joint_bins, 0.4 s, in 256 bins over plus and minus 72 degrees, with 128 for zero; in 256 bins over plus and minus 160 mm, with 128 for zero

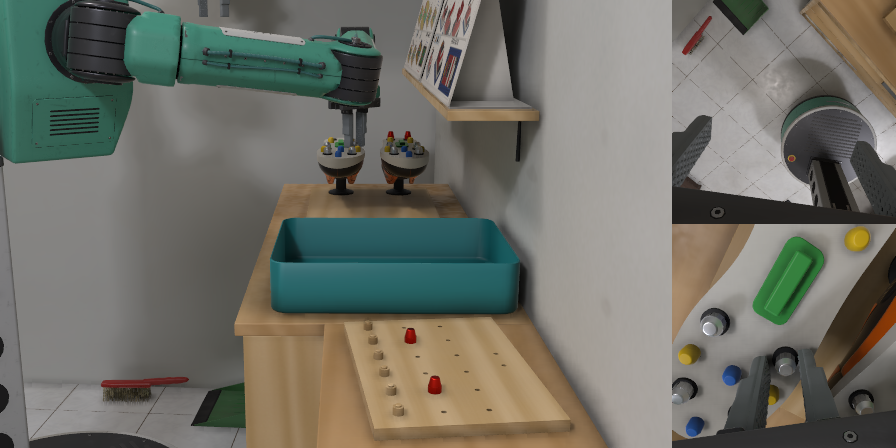R joints 81 19 -79 78 -100 96 -41, 671 -63 162, 0 0 -100, 99 14 0, 23. L joints 143 53 -125 94 120 -98 34, 552 373 437, 0 0 -100, 0 -100 0, 110. Torso joints 609. Base. Camera -349 -1546 431, 53 81 -24, 84 -55 0

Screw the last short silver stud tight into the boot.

130 128 125 128 130 126 44 54 128 128 128 128 128 128 128 255 126 128 128 128
